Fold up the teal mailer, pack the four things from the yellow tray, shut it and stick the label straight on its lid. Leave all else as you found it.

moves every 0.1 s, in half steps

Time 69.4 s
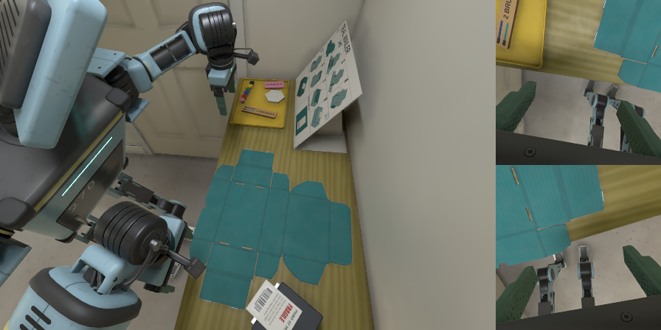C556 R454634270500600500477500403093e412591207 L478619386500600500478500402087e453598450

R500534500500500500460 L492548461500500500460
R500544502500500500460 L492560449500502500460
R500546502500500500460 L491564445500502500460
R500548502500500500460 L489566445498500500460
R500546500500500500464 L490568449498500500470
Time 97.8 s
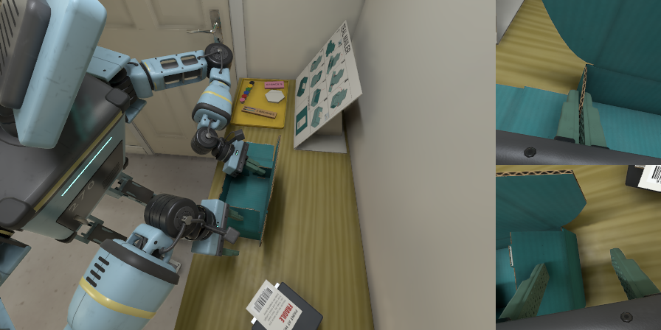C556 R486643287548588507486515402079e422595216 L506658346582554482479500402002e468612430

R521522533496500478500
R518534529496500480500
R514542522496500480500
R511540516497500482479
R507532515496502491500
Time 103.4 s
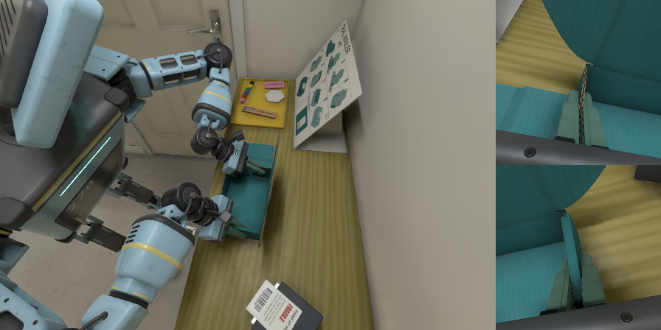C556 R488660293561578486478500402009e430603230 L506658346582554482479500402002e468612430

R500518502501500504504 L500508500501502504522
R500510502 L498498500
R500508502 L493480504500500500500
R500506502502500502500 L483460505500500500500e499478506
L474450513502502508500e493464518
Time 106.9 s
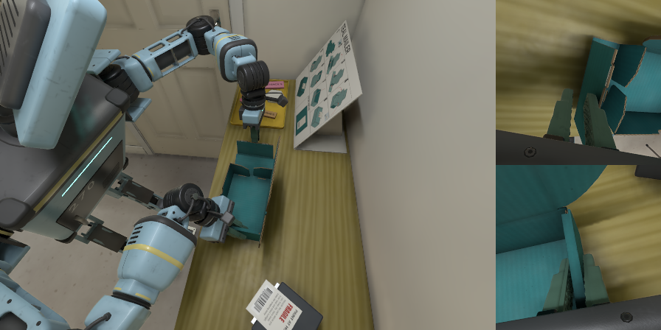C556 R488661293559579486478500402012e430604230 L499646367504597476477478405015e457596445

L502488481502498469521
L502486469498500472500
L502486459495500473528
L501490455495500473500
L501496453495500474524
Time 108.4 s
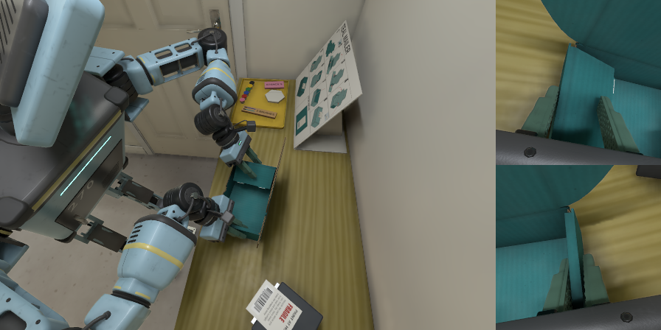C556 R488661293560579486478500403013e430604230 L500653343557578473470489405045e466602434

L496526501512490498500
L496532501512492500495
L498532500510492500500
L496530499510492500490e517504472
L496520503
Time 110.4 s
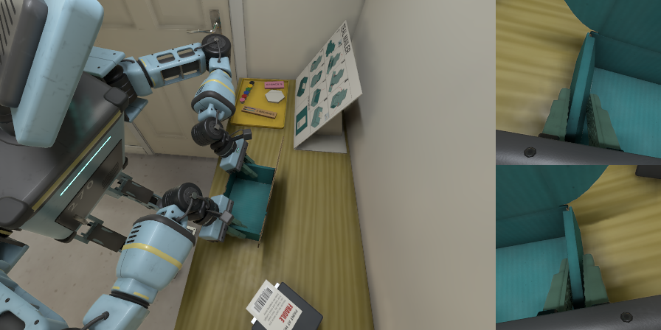C556 R488661293560579486478500402012e430604230 L499660345562577484477498403020e469605429

hold
L500514502
L498496502
L498492500
hold
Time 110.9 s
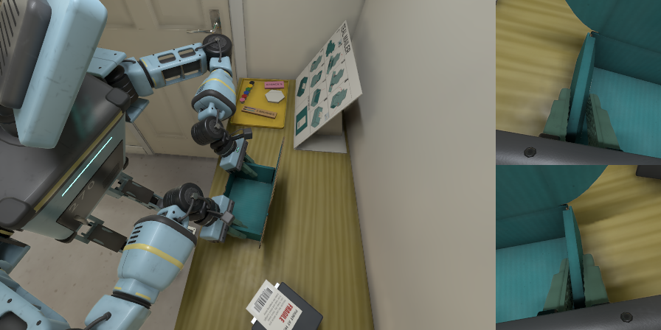C556 R488661293560579486478500402012e430604230 L499659345560578486478499402020e469604429

hold
hold
hold
L502504500
L502522502e503502493
L502538502
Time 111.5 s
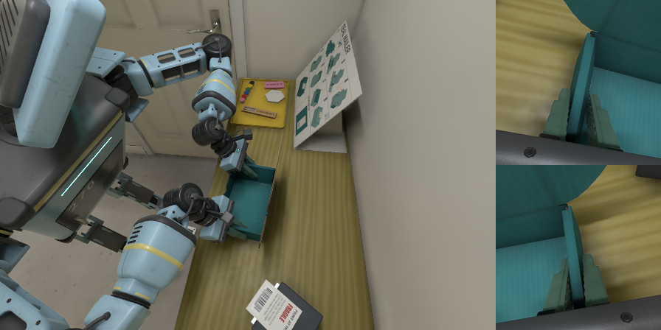C556 R488661293560579486478500402012e430604230 L500660345561578485478498403020e469604429

L501536504
hold
hold
L500510502505498507490
L500488500
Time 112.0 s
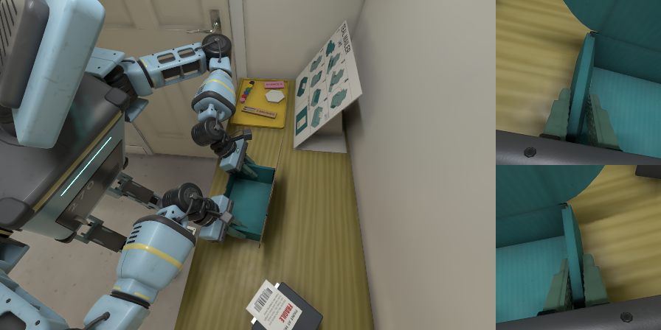C556 R488661293560579486478500402013e430604230 L499659345560578485478499403019e469604429

L500482500
L498490500502500500491
L498498498502500500491
L500500498502500500492
hold
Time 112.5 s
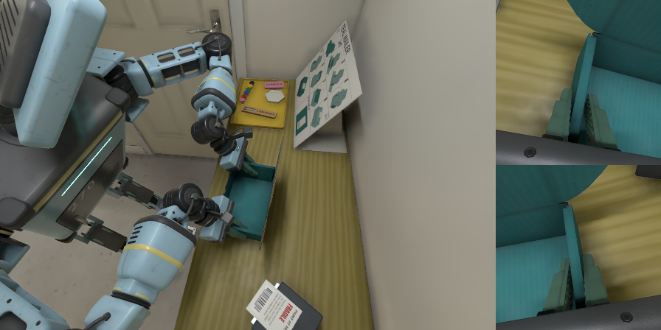C556 R488661293560579486478500402013e430604230 L499658346560579486478499402016e469603429

L500504498
L502526500
L502546500e503516495
L500536502
hold
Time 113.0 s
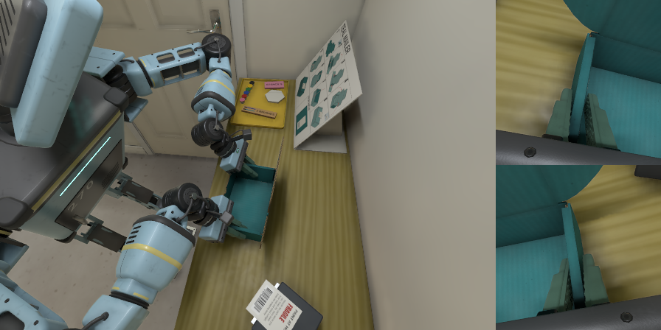C556 R488661293560579486478500403013e430604230 L500660345562577485477499403016e469604429

hold
L498520498504498507511
L499506494
L508500490504500507500
L511506492504504511497
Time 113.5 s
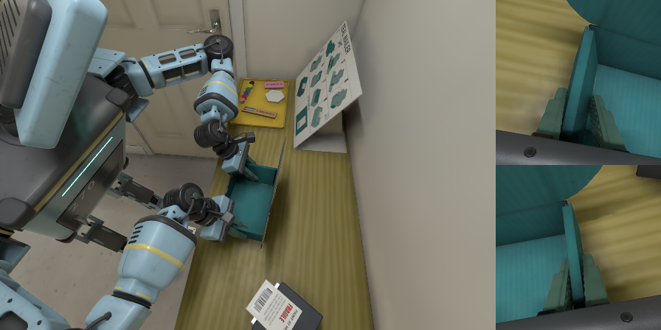C556 R488661293560579486478500403013e430604230 L500661344557581486477500403027e470604427

L515514491505506513500
L515518491502504512490
L509514496502502508490
L504512501503500504490
L505512505502500502490
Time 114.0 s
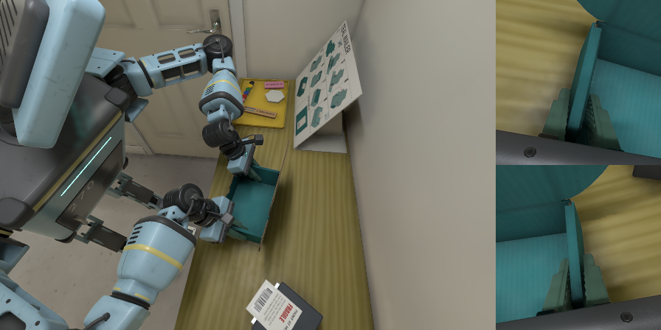C556 R488661292559579485477499403014e430604230 L503663344552584485474499403020e470604427

L505512507502498502490
L503512505504498501491
L503512504504498501491
L503512504504498501491
L502512502504498501492
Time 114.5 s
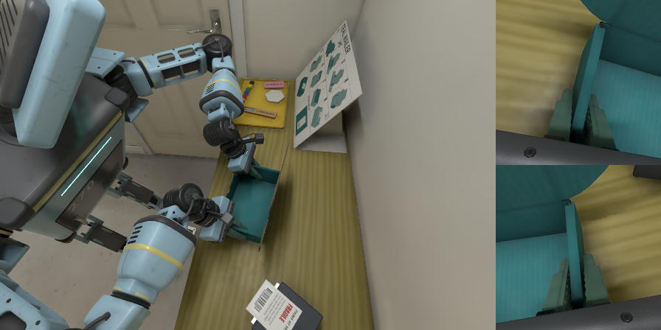C556 R488661292559579485477499403014e430604230 L503663344551584484474498404014e470604428

L502512502504498501493
L502512500504498501493
L502510500504498501494
R500498508502498500500 L502510498502498502495
R501500504502508500500 L499506496502504502495
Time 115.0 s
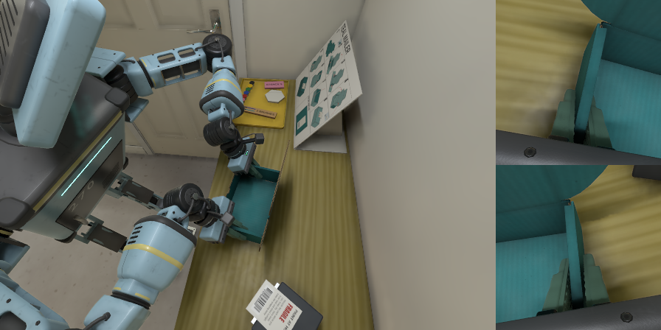C556 R488661292559579485476499403013e430604230 L503663345551584485472500404009e470604428

R500500500502516500500e507500513 L499502494500510502495
R500502500502512500500
hold
hold
R500500502500500500500 L497510496
L498518498
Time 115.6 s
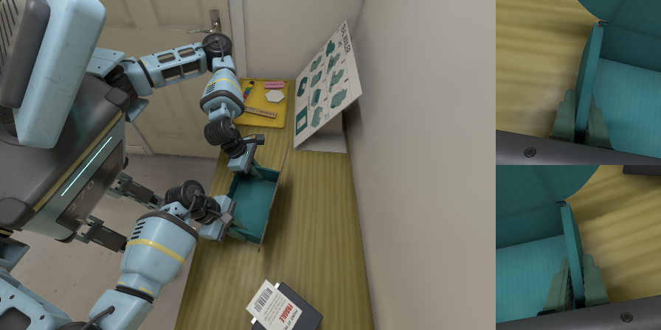C556 R488661292558579480468500405013e431604232 L503663344551585484469501405009e469604429

R502500502 L498526498
L498530498e502506498
L498532498
hold
hold
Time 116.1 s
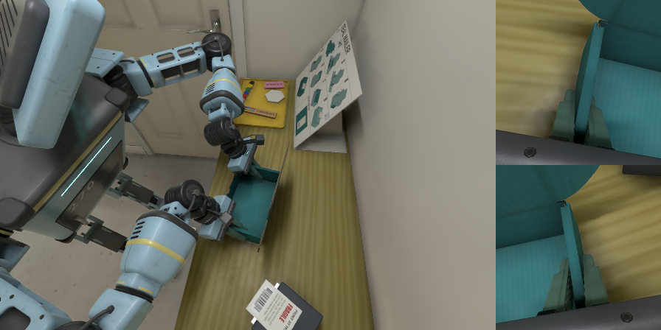C556 R488661292558579480468500405013e431604232 L503663344551584484469500405009e470603428

R502500502500500500515 L498514498498502502519
R502496502 L498496498
R502474502 L498472498
R500452500e500470498 L500446500
R500448498e497466495 L500444502
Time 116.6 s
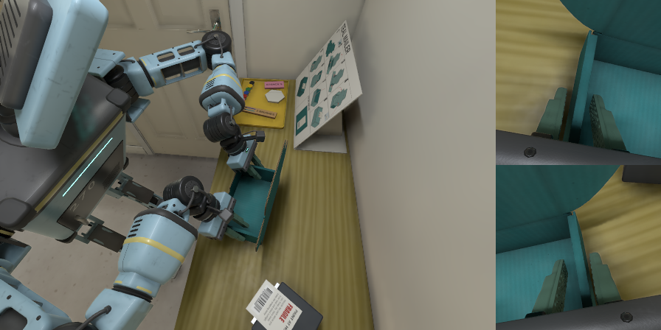C556 R488656292558579480468500405028e432601232 L503658344550585483468500405028e469601429

R500446498e497470496 L501444506
R498432490e491460485 L505438524502500500500
R494420481500498502500e486456478 L507436546503500504500
R490432469503488505500e474466460 L510464573504498509500
R486460460504480511530e462478442 L513500595505498517540
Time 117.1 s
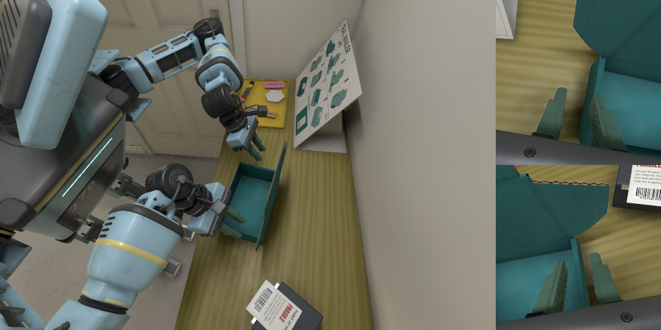C556 R487637288557580484472500404028e428591226 L504643354547587484469500405028e463595438

R485478456505474513500 L516516603506498521540
R483486456507470515500 L520518602508498521540
R481490457507470517500 L520520602508498521540
R485486456507470517500 L521516604508498521500
R490484459505470517500 L521514604506498521500
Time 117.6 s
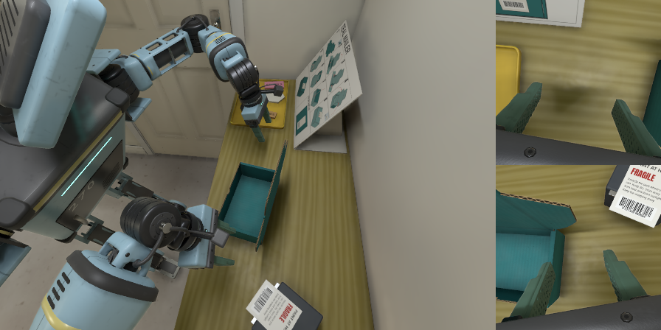C556 R482632276547588503499504400058e415591210 L509647383529595491470500405086e450597452

R494478460505470515500 L523514604506498521500
R504470467507470515500 L523514604508498521500e483498516
R513466473507470517500 L523514604508498521500e490496510
R521464482505470517500 L523514604508498519500e495500505
R526462489505470515500 L523516604508500519500
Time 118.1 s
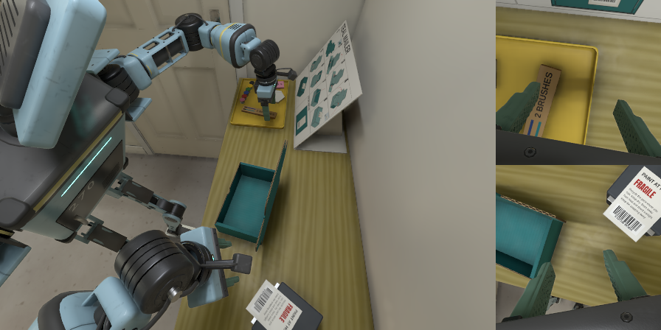C556 R484624268529593520526513404058e412590207 L514651412509600497472499404086e445598456

R527460493507470515500 L524512601507500515500
R527464493507470515500 L524512601504498511500
R521472494505476513500 L524514601503498505500
R513478495504482509500 L526514599502500502500
R508488498 L520510580
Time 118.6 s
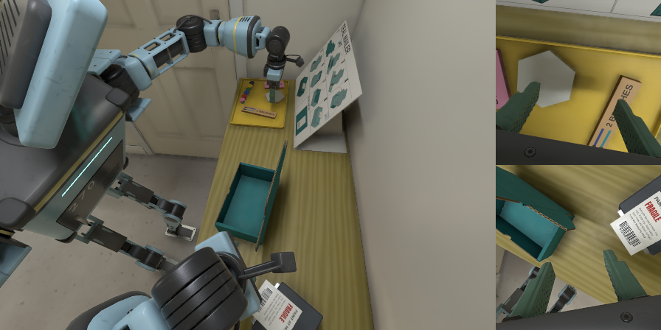C556 R490615266512595530545522414058e420587215 L520655438500600499472499404086e446599455

L515506554
L510502529
hold
L500500500
hold
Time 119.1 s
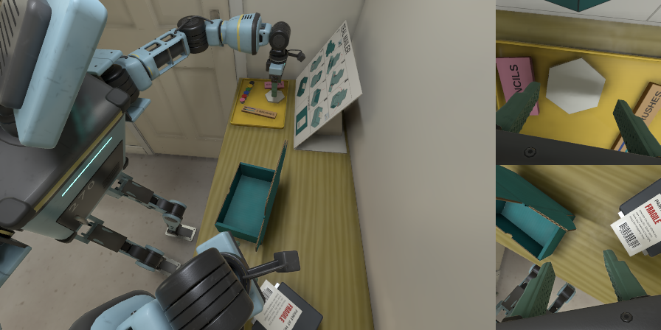C556 R490614266510594531547523415058e420587216 L522656448500600500472500404086e446600455

hold
hold
R498500498
L502500498
hold
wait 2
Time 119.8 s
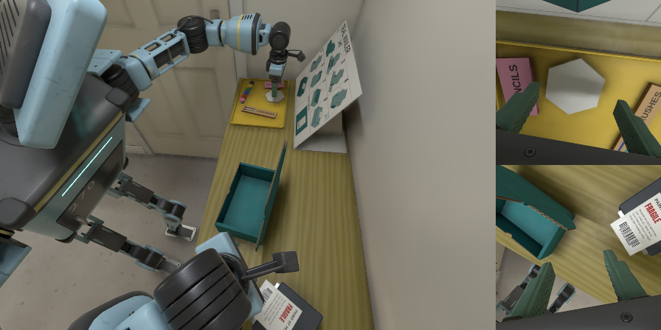C556 R490614266511594531547523415058e420587216 L523656448500600500472500404086e446600455

L498528509500496500500
L495554515500492500500e498506502
L496554511e500502502
Re498494500 L498540502e502504498
L500520500
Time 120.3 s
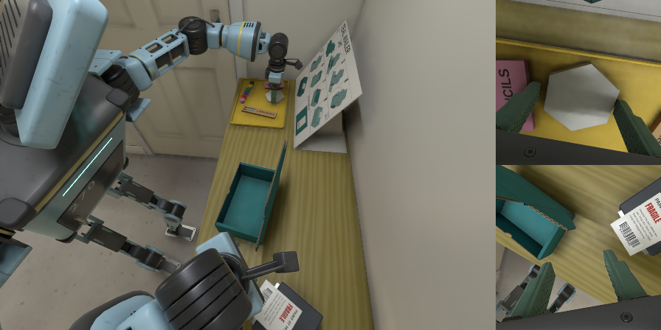C556 R490615266510595531547523415058e420587216 L522666450500600500476500403086e446601455

hold
hold
L500500500500500500489
hold
hold
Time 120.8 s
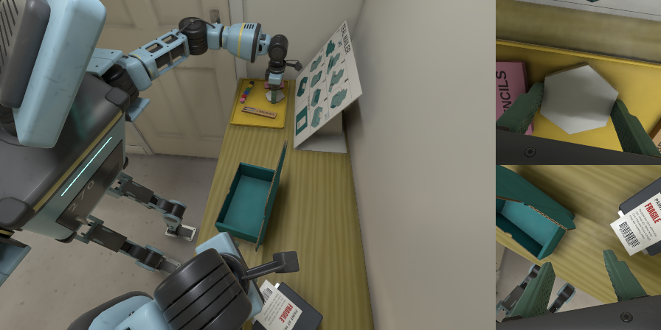C556 R490614266511594531547523415058e419586216 L522667450500600500476500403078e446601455

hold
L500500500500500500497
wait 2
L500478500
L499452496
L496430478
L490426457
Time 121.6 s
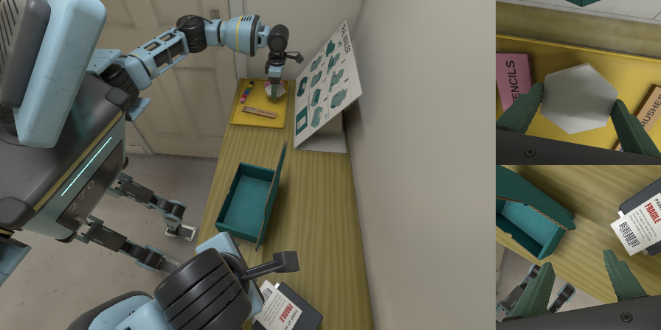C556 R490614266511594531547523415058e420586216 L521656447500600500476500403078e445599456

R500500500 L484448428
L477476407
L476490397
L474492397500502500500
Re500500502 L473492395500504500500e518490486
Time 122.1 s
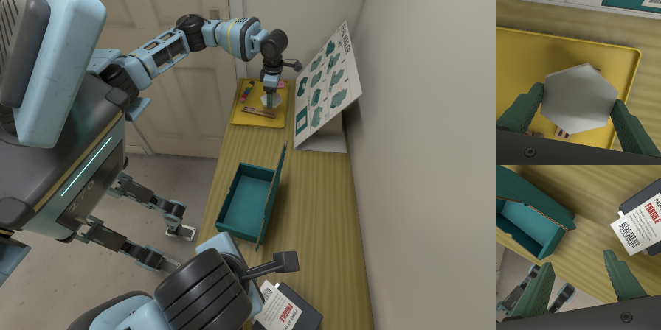C556 R490614266510595531547523415058e420586216 L515650421500600501475501403078e446598455

L475492395e525488481
L475490395498504500500e530490476
L474492397498504502500e533492471
L474490397e536490466
L476492397500504500500e541490461
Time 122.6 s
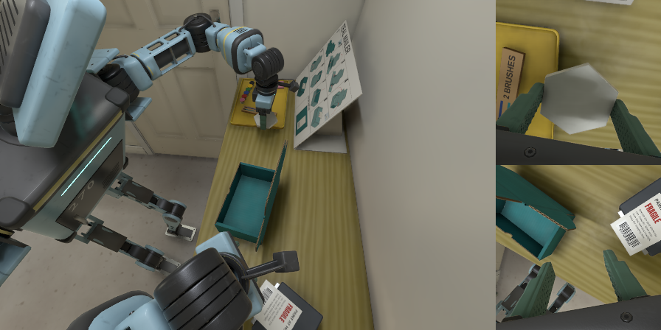C556 R490614266511595531547523415058e420586216 L508647391500600500472500404078e455595448

L476492397e542490455
L474492397498504500500e543490449
L476492397e544490442
L477494396500502500500e544488434
L481496396500504500500e543488428
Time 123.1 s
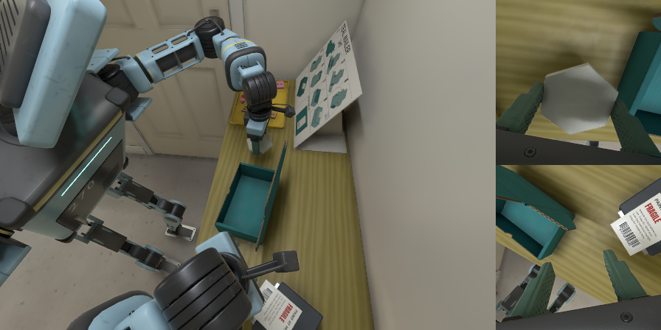C556 R490614266511595531547523415058e420586216 L502645362500600500469501405078e467592432

L483496395e540490425
L483496395e537494419
L483498395e534494414
L484510399e528498413
L486526407e523510418
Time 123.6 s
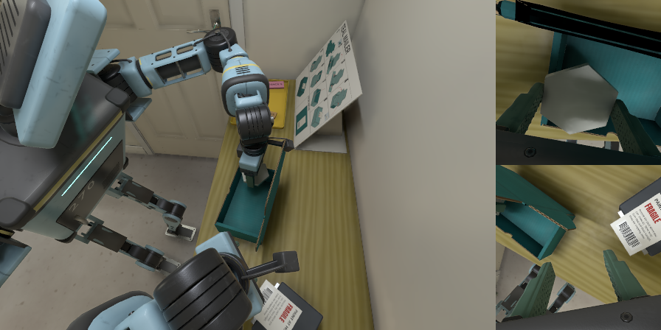C556 R490614266511594531547523415058e420586216 L498646333500600500468500405078e477590409

L494558438e515524442
L501584473498502500500
L503580493
L502564500
L502538500
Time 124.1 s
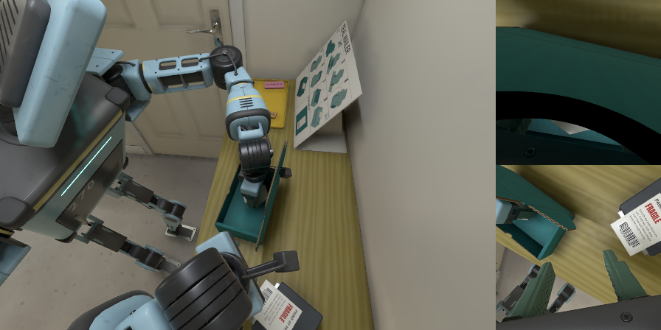C556 R490615266510595531547523415058e420586216 L498665327500600500467500406078e479599401

L500524500500500500508
L500512500
hold
hold
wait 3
L496476503
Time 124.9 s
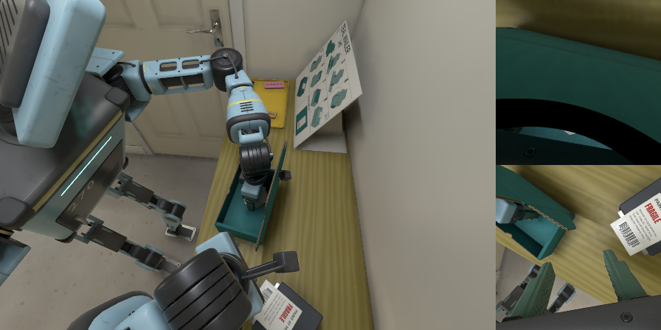C556 R490615266511594531547523415058e420586216 L498667327500600500467500406086e479601400

L495450503
L491424504e498460509
L490410510e494446513
L494414534500498500500e490456533
L502434561500496500500e486474554
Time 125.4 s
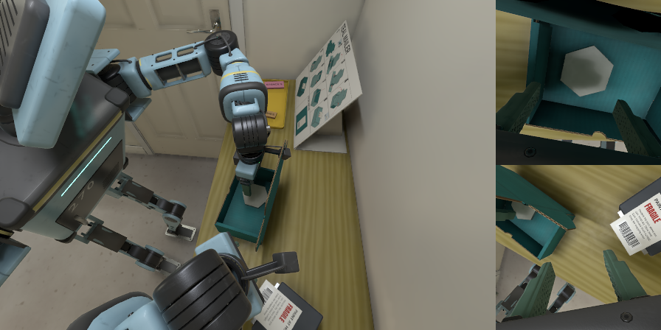C556 R490615265511594531547523415058e420586216 L496646333500600500468500405086e478591405

L510470584500494500500e479490569
L519496596500492500474
L521510604502490502500
L523510604502490502500
L522510602500492500500
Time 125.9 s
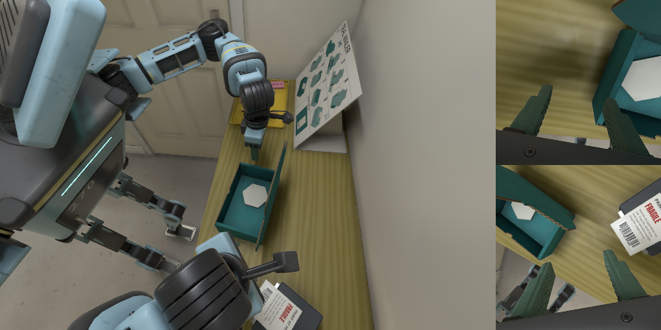C556 R490615266511594531547523415058e420586216 L501645360500600500476500403060e470592427

L520510602500492500500e457508572
L520510602500492500500e458506567
L522510602500492500500e455508560
L523510604502492500500
L523508604502492500500
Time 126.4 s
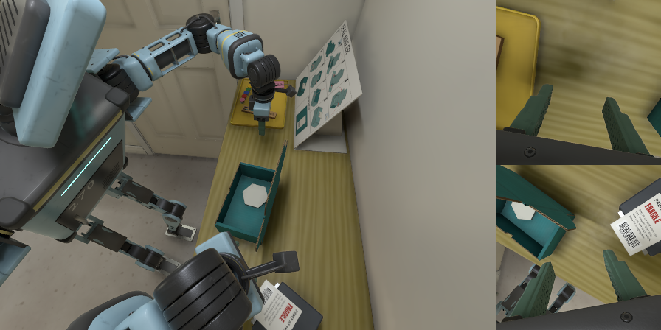C556 R490614266511594531547523415058e420586216 L507648389500600500484500401060e457595445

L520512602500490500500
L520510602500490500500
L520510602502492500500
L523510604502492500500
L523510604500492500500
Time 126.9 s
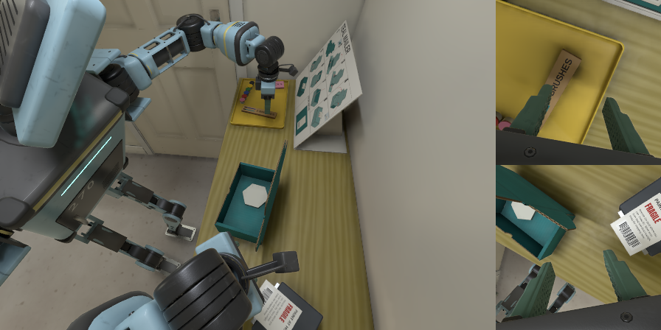C556 R490614266511594531547523415058e420586216 L512651418500600500492500400060e446598455

L520512602500492500500
L522512602502492500500
L522510602502494500500
L522510602500496500500
L523510604e498496502
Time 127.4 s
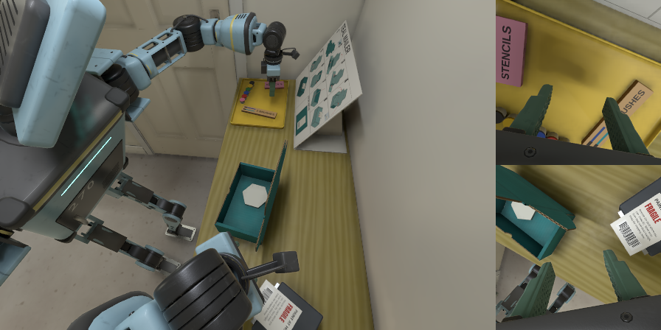C556 R490614266511594531547523415058e420586216 L518654446499600499498499400060e442600458

L521510604e505494497
L521508598502500498500
L517508578
L513506555
L508502529
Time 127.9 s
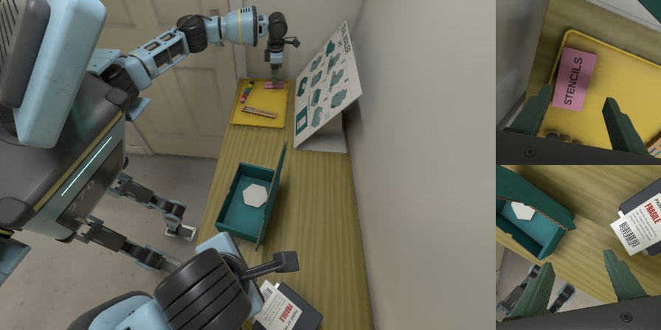C556 R490614266511594531547523415058e420586216 L521656468500600499498499400060e446599455

hold
hold
hold
L498536500500500500460
L496566503500500500460
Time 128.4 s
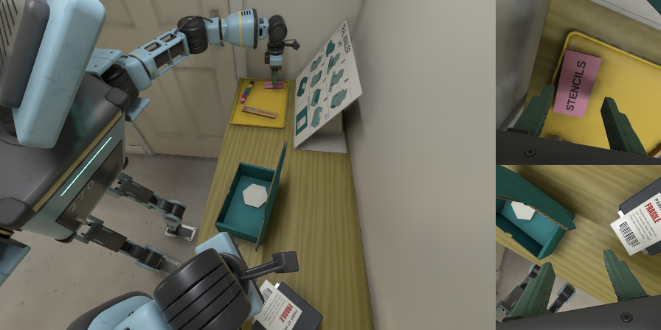C556 R490614266511594531547523415058e420586216 L521661468500600500498500400049e446600455

L498548502500500500460
L500514500500500500466
hold
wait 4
L500500498
L500502500
